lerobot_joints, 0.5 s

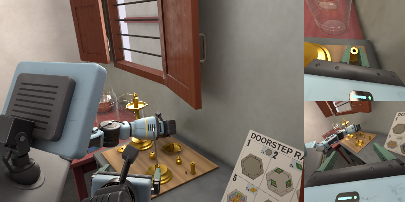R joints 102 36 -24 130 -83 68 18, 405 -57 361, 20 94 -28, 96 -24 -11, 110. L joints 113 50 -93 36 -148 81 98, 568 772 48, -15 87 -47, 99 17 0, 22. Torso joints 297. Base. Camera 420 -587 718, 9 94 -34, 99 -12 -9
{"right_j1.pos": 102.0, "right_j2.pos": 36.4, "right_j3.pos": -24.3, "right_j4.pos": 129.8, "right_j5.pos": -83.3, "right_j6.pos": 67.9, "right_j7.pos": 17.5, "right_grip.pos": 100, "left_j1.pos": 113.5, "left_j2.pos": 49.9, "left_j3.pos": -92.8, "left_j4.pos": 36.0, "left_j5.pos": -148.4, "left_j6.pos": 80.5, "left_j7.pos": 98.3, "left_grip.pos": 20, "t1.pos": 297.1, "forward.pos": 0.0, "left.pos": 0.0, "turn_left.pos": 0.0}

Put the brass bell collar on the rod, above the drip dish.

{"right_j1.pos": 102.0, "right_j2.pos": 36.5, "right_j3.pos": -24.2, "right_j4.pos": 129.9, "right_j5.pos": -83.3, "right_j6.pos": 67.9, "right_j7.pos": 17.5, "right_grip.pos": 100, "left_j1.pos": 120.8, "left_j2.pos": 56.5, "left_j3.pos": -92.6, "left_j4.pos": 56.0, "left_j5.pos": -150.6, "left_j6.pos": 92.0, "left_j7.pos": 96.7, "left_grip.pos": 8, "t1.pos": 297.2, "forward.pos": 0.0, "left.pos": 0.0, "turn_left.pos": 0.0}
